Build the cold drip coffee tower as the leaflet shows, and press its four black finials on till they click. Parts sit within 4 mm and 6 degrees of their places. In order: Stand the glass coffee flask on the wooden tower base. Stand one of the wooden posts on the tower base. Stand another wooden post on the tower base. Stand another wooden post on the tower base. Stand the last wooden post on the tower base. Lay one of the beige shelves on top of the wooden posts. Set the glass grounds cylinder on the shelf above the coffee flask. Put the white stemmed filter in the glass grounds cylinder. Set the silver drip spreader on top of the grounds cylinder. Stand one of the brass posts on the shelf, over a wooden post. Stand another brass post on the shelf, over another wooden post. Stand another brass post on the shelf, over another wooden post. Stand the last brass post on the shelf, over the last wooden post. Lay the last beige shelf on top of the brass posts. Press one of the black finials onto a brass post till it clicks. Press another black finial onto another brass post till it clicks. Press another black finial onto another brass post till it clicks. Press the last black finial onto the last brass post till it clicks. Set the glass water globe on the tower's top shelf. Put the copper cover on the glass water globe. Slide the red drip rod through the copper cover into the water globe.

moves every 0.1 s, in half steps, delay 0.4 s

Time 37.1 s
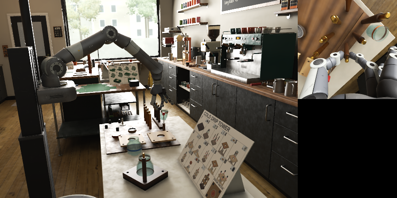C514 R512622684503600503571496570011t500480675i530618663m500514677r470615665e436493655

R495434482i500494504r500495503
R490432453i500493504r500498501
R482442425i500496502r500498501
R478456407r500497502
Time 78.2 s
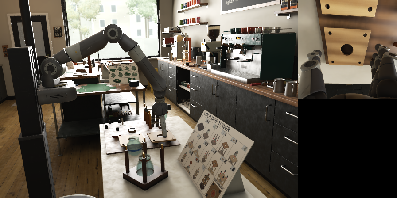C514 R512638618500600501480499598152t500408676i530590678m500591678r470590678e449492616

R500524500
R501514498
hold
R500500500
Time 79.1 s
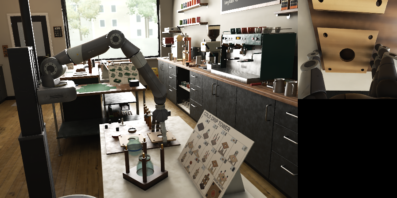C514 R512648618500600501480499598152t500408676i530590678m500591678r470590678e453499616

Rt500498500i500499500m500498500r500496500
Ri500501500m500501500r500496499
Rr500499499
Rt500506502i500496501m500496501r500499501
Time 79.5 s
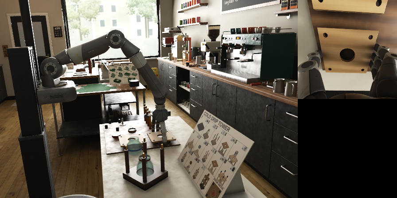C514 R512648618500600501480499598148t500413676i530584678m500584678r470584678e453499616

Rt500511504i500493502m500493502r500497502
Rt500515504i500491502m500491502r500493503
hold
hold
R500488500
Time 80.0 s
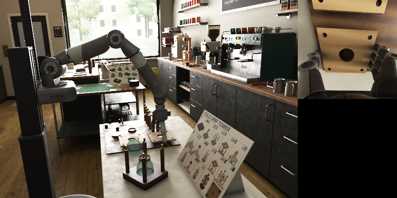C514 R512648618500600501480499598150t500410676i530583678m500583678r470582678e453499616

R501472498
R502452488e485466501
R503438472500504500500
R510434449500510500500
R515438427499516502500
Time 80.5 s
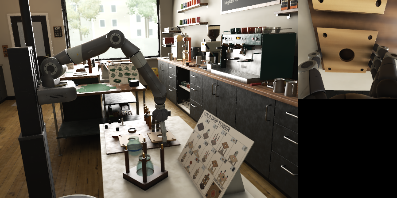C514 R512647618500600501480498598146t500413676i530581678m500581678r470581679e452498616

R518448413499524502500
R519456409500528500500
R518460407500528500500
R516462404499528502500
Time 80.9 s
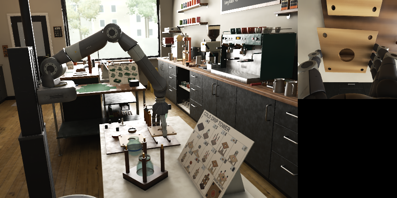C514 R512636614501600502482499598146t500413676i530581678m500581678r470581679e448490613

R512464405499528502500
R506464403500530500500
R500464403500530500500
R491464405500528500500e491492470
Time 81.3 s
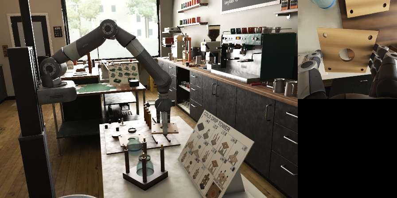C514 R516625595500600501500499600146t500413676i530581678m500581678r470581679e446486604

R484464407500528500500
R475462408500528500500
R466462409498528499500
R461464412498528499500
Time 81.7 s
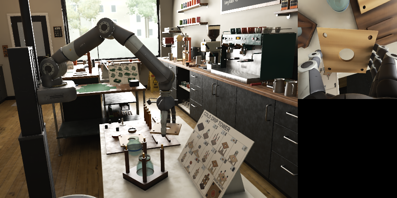C514 R518616570500600501526499597146t500413676i530581678m500581678r470581679e445485595

R453466417500530500500
R449464418500530500500
R446468419499526502500
R444472419499524502500
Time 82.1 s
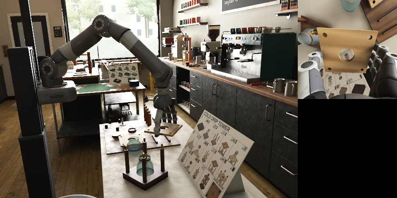C514 R512608550501600501546499589146t500413676i530581678m500581678r470581679e441481588

R446484421500516500500
R451496430500508500500
R463516446499504502500
R476534465
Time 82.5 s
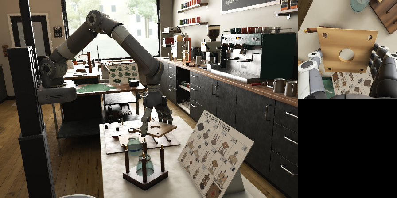C514 R501600531501600501564499576146t500413676i530581678m500581678r470581679e435476581

R489544484
R495544496e515522494
R500532500e513516498
R501520503e507510498
